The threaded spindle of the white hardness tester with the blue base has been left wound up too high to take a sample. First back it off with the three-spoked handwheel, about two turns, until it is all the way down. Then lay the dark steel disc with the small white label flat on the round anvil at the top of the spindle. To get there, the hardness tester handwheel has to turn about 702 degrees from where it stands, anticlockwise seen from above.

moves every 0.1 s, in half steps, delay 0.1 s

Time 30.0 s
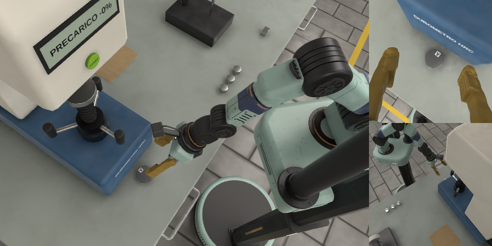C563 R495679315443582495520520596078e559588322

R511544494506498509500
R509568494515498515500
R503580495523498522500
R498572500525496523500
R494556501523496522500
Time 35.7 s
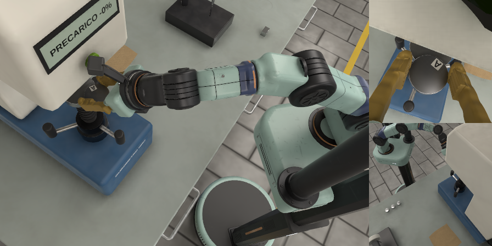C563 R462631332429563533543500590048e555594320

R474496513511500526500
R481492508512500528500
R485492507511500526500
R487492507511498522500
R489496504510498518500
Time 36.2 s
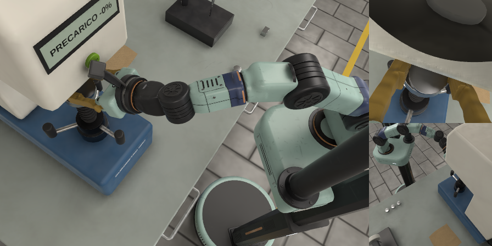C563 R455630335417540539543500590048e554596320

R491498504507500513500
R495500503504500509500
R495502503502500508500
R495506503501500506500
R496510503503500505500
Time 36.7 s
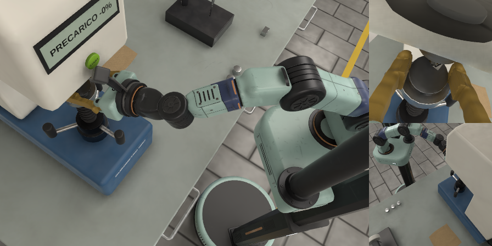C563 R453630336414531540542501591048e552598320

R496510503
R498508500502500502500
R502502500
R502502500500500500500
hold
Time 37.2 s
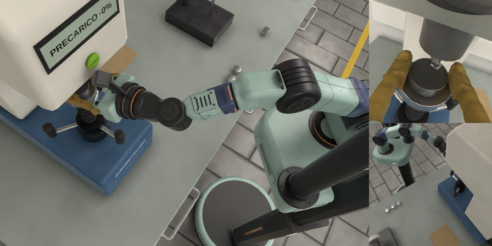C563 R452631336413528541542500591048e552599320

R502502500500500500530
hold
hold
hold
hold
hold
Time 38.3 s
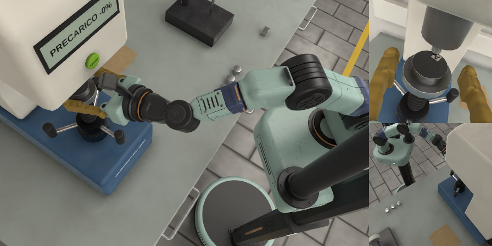C563 R458631334414531540542500591078e555593319

R586490462485500466500
R582492463485500466500
R565494468486500472500
R549496478489500478500
R526498489
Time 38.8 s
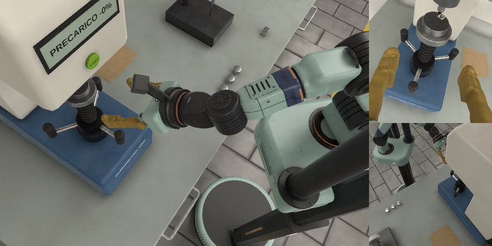C563 R478628324425556535542500591078e569580318

R509500496
R502502498500502498500
hold
R500500500
hold
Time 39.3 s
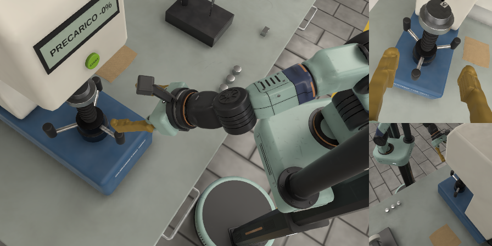C563 R482628323429561534543500590078e571578318

hold
hold
hold
hold
hold
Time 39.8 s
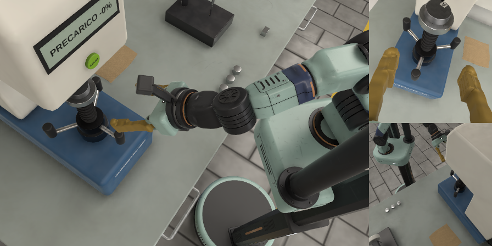C563 R482628323429561534543500590078e571579318

hold
hold
hold
hold
hold
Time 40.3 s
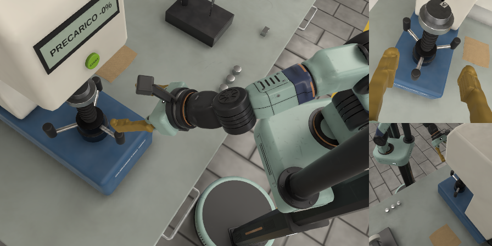C563 R482628323429561534543500590078e571579318

done
